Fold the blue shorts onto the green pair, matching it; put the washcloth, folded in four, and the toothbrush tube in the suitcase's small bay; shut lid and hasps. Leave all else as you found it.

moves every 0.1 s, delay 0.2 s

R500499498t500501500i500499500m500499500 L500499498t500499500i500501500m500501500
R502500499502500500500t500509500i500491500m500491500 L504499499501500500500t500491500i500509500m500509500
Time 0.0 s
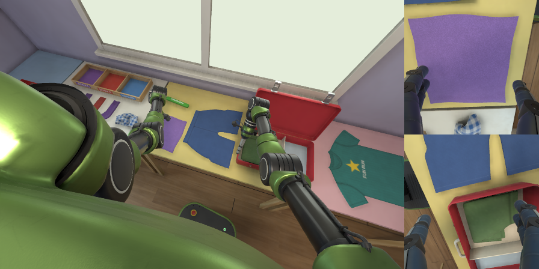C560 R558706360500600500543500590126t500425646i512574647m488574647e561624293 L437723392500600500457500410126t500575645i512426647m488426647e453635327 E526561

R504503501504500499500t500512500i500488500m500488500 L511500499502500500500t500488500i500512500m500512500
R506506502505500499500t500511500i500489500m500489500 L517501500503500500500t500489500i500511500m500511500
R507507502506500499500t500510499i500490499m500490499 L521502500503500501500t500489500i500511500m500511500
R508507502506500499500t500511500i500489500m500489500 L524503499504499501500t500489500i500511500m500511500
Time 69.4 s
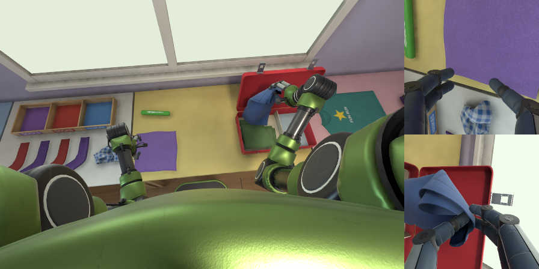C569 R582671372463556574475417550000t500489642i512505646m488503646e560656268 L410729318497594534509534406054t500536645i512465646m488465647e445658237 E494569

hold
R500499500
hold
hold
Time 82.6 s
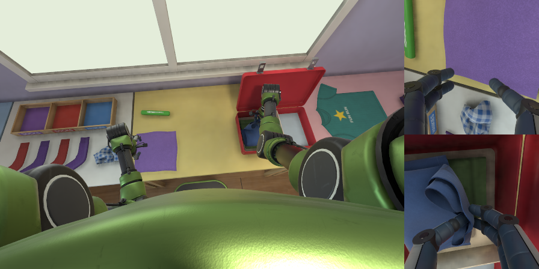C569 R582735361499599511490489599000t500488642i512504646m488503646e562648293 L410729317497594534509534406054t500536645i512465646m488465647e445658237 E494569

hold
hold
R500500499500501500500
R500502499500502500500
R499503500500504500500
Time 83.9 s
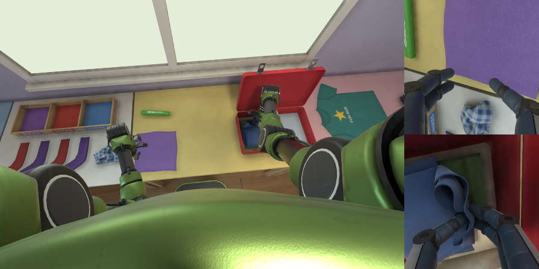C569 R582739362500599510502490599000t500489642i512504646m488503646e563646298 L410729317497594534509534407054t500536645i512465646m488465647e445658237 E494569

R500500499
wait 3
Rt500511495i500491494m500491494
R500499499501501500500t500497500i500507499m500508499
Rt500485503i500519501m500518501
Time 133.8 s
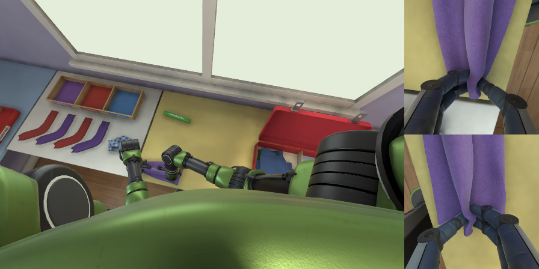C569 R461744281502600509521491597000t500490645i512505647m488505647e535653259 L413744290502600508479508402005t500513647i512491647m488492647e446654229 E494569

R501488501506500499500 L501488502506500499500
R501487503507500499500 L501487503507500499500
R502486504508500499500 L502486505508500499500
R502485506507500498500 L502486506508500499500
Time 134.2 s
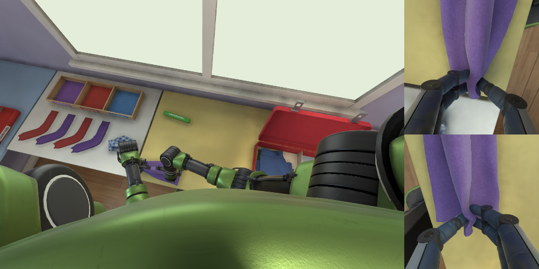C569 R461740282503599515521485597000t500490645i512505647m488505647e537653257 L413741290503599514480514403005t500513646i512491647m488492647e447653226 E494569

R502485508506500498500 L503486508507500499500
R502486511505500499500 L503486511506500499500
R503487513504500499500 L504487513504501499500
R504488515504500499500 L504488515504501499500
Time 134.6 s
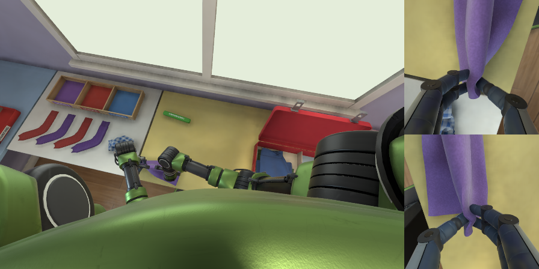C569 R462735285505597523520476595000t500490645i512505647m488505647e539654256 L414736294504597523480523405004t500513646i512491647m488492647e449653223 E494569

R504489516503500499500 L504490516503500499500
R504491516503500499500 L504491516503500499500
R504492514503500500500 L504492514503500499500
R504494512 L504494512
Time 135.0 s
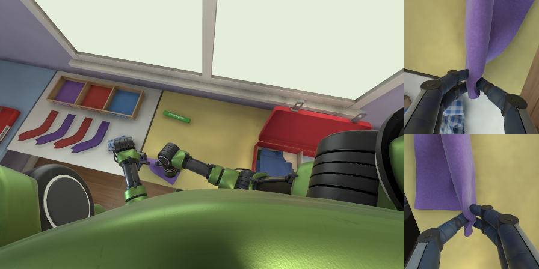C569 R463732290506596527520473594000t500490645i512505647m488505647e539654256 L415732298506596527480527406004t500513646i512491647m488492647e449653223 E494569

R504495510502500500500 L504495510502500500500
R503496508502500499500 L503496509502500500500
R502497506 L502497506
R501498503 L501498503
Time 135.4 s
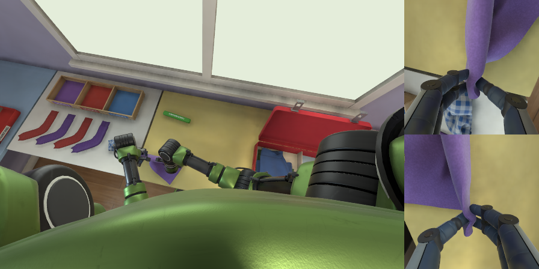C569 R464729295506595530520470593000t500490645i512505647m488505647e540654257 L416730304506595529480530407004t500513646i512491647m488491647e447653225 E494569

hold
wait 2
R501500502 L501499501
R502500504499500501500 L502499503
R502500507 L502500506499500500500
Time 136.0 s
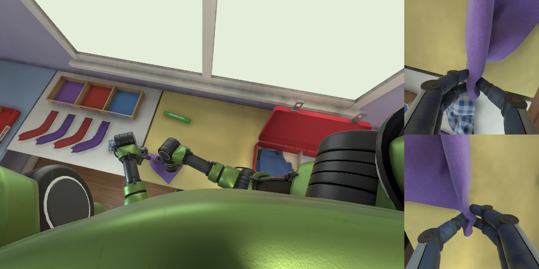C569 R464729297507595530520469593000t500490645i512505647m488505647e539654257 L417729305506595530480531407004t500513646i512491647m488491647e447653226 E494569

R503500508 L503500507
R503500510498500500500 L503501509498500501500
R503501512498500500500 L504501510498500501500
R504502515497500501500 L504502512498500501500
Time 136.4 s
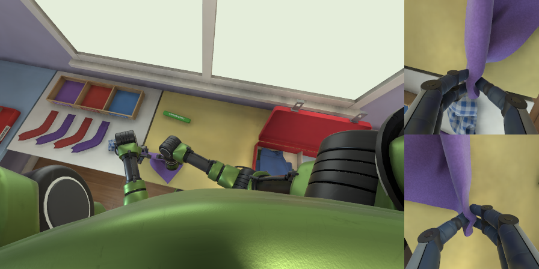C569 R465729299506595529520470593000t500490645i512505647m488505647e539653258 L417729307506595529480530407004t500513646i512491647m488491647e446654228 E494569

R505503516497500501500 L505503513497500500500
R505504517497500501500 L505504514497500500500
R505504518497500501500 L505505514496500500500
R505506518495500501500 L504506514495500501500
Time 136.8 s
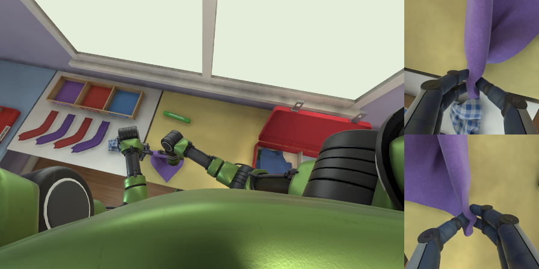C569 R466730304505596526520473594000t500490645i512505647m488505647e537653260 L418731311505596526480527406004t500513646i512491647m488491647e444654232 E494569

R505508518494500501500 L504508514494500502500
R505510516494500501500 L504509513494501502500
R505511514494500501500 L504509512494500501500
R504511512494500501500 L504509509494500501500
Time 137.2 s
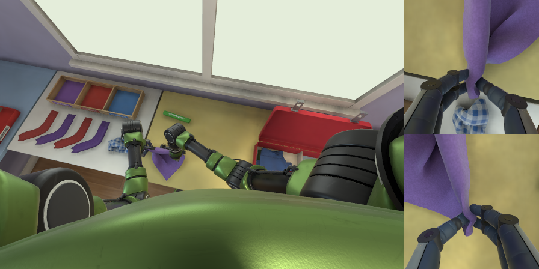C569 R467732311504598520521479596000t500490645i512505647m488505647e534652264 L420733316504598520480521404004t500513646i512491647m488492647e441655240 E494569

R504510511495500501500 L503508507495500501500
R503509508496500501500 L503507506496500501500
R503508506497500501500 L502506505496500501500
R503507504497500501500 L502505503
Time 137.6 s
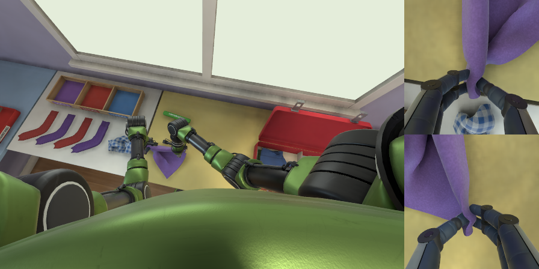C569 R469736315503599513521487597000t500490645i512505647m488505647e530650270 L421737320503599513479514403004t500513646i512491647m488492647e440654248 E494569

R503505504 L501504503498500501500
hold
L501501500499500500500
hold
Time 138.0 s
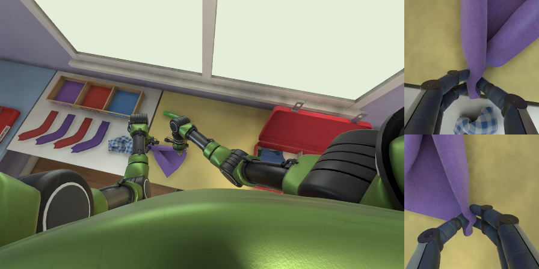C569 R469739317502600509521490597000t500490645i512505647m488504647e529649273 L421739321502600510479510403004t500513646i512491647m488492647e439654253 E494569

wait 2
Lt500477488i500516492m500515493
Lt500494495i500501497m500499498
Lt500514499i500482500m500482500
Lt500521499i500477500m500480500
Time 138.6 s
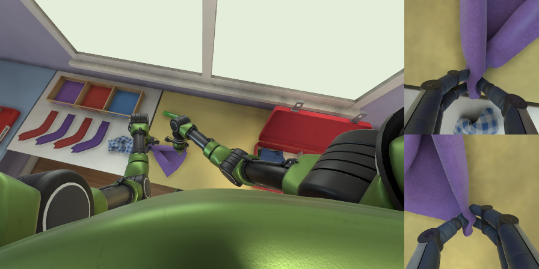C569 R469739318502600509521491597000t500490645i512505647m488504647e528649273 L421739322502600509479509403004t500513646i512491647m488492647e439653254 E494569

Lt500522500i500476500m500476500
Lt500513500i500487500m500486500
Lt500504500i500496500m500494500
Lt500499500
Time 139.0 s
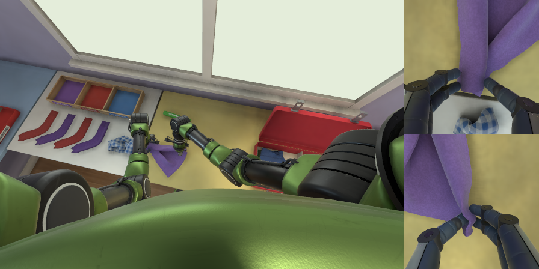C569 R469739318502600509521491597000t500490645i512505647m488504647e528649273 L421739322502600509479509403042t500531645i512471647m488473647e439653254 E494569

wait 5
L501498499
hold
hold
hold
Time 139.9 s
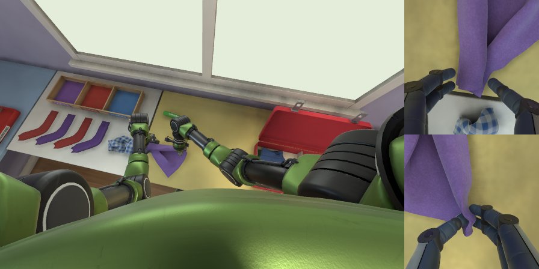C569 R469739318502600509521491597000t500490645i512505647m488504647e528649273 L421739322502600509479509403050t500534645i512467647m488467646e439653254 E494569

L500498500
L500498500501500500500
L500497500503500500500
L501496499504500499500
L501494499505500499500
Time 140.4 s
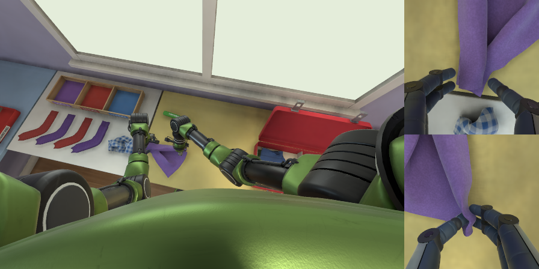C569 R469739318502600509521491597000t500490645i512505647m488504647e528649273 L421739322502600509479509403050t500534645i512467647m488467646e439653254 E494569

L501492499505500499500
L501491499505500499500
L501490500505500499500
L501489500505500499500
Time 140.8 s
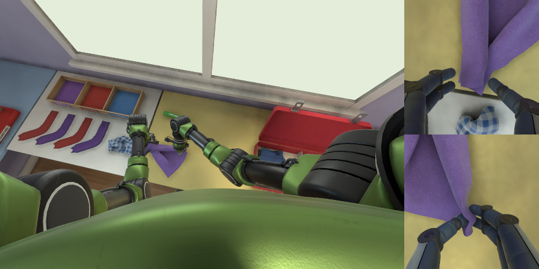C569 R469739318502600509521491597000t500490645i512505647m488504647e528649273 L421737322503599514479514403050t500534645i512467647m488467646e439654250 E494569

L501488500505500499500
L501487500505500499500
L501486500505500499500
L501485500505500499500
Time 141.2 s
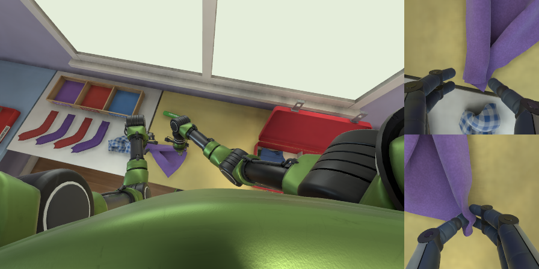C569 R469739318502600509521491597000t500490645i512505647m488504647e528649273 L421733322505598520480521404050t500534645i512467647m488467646e440654246 E494569

L501488500505500499500
L501493499
hold
hold
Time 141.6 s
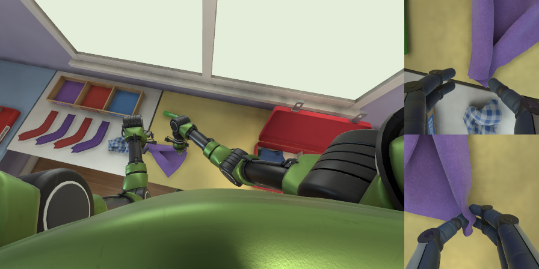C569 R469739318502600509521491597000t500490645i512505647m488504647e528649273 L421729323506596526480527406050t500534645i512467647m488467646e441655242 E494569

hold
R500497500
R500494500
R500490499501500500500
R501487499502500500500
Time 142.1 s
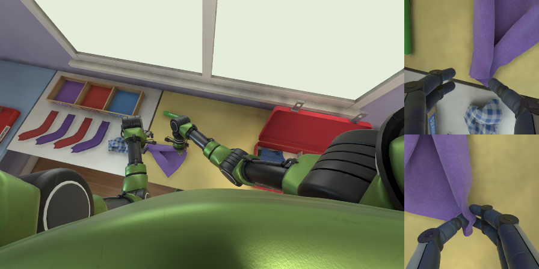C569 R469739318502600509521491597000t500490645i512505647m488504647e528649273 L422728323506596527480528406050t500534645i512467647m488467646e441655241 E494569

R500484499503500499500
R500481500504500499500
R500478500504500499500
R500475501504500499500
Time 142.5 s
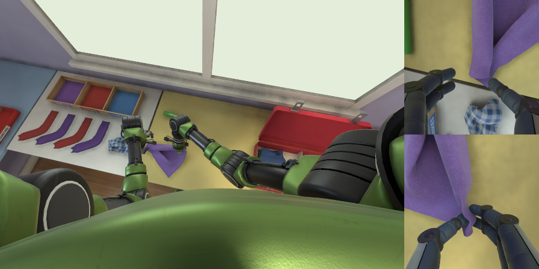C569 R469735318502599511521489597000t500490645i512505647m488504647e530650271 L422728323506596527480528406050t500534645i512467647m488467646e441655241 E494569

R499473501505500499500
R500473500505500499500
R500475500505500499500
R499477500504500499500
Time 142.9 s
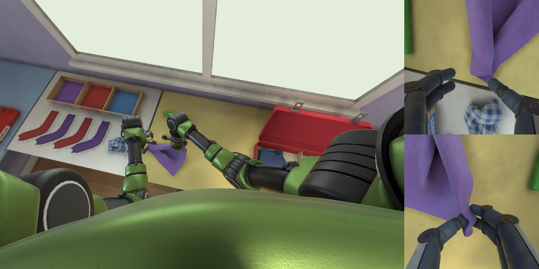C569 R469726319503599516521483596000t500490645i512505647m488505647e532651268 L422728323506596527480528406050t500534645i512467647m488467646e441655241 E494569

R500481500503500499500
R500484500
R500487500502500500500
R500490500502500500500
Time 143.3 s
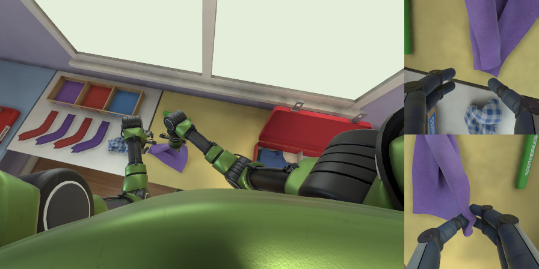C569 R468718319505598522520478595000t500490645i512505647m488505647e534651266 L421728323506596527480528406050t500534645i512467647m488467646e441655241 E494569

hold
R501497499
hold
hold
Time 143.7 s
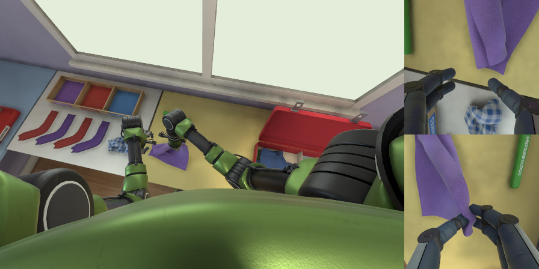C569 R468715319505597523520476595000t500490645i512505647m488505647e534652266 L422728323506596527480528406050t500534645i512467647m488467646e441655241 E494569

hold
L501499498500499499500t500495500i500505500m500505500
L502500496500498497500
L504500492500496494500t500499500i500501500m500501500
L506501489500495492500t500496499i500504499m500504499
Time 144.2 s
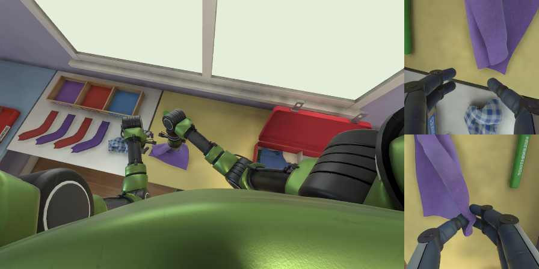C569 R468714319505597524520476595000t500490645i512505647m488505647e534652266 L422728323507596527481528406046t500532645i512469647m488469646e441655241 E494569

L507501486500494489500t500500501i500501500m500501500
L507501485499493488500t500496500i500504500m500503500
L507500485499493488500t500493498i500506499m500505499
L507500487500493489500t500499500i500499500m500500501
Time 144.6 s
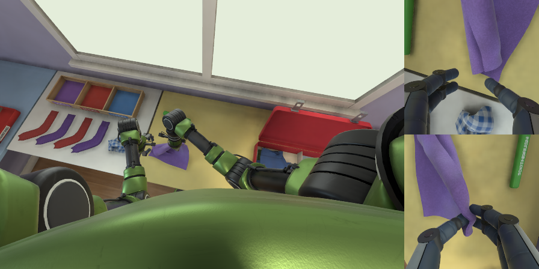C569 R468714319505597524520476595000t500490645i512505647m488505647e534652266 L424729319515595528490529405040t500529645i512472646m488472646e442655239 E494569

L506501489500495491500t500502500i500498500m500499500
L504501492500496494500
L503500495m500499500
L501499497500499499500
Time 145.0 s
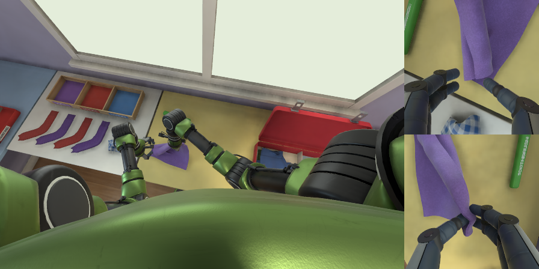C569 R468714319505597524520476595000t500490645i512505647m488505647e534652266 L426729315524593529500530404037t500527645i512473646m488473647e443654237 E494569

L501499499
hold
hold
L498500497499501501500
L496501495499503502500
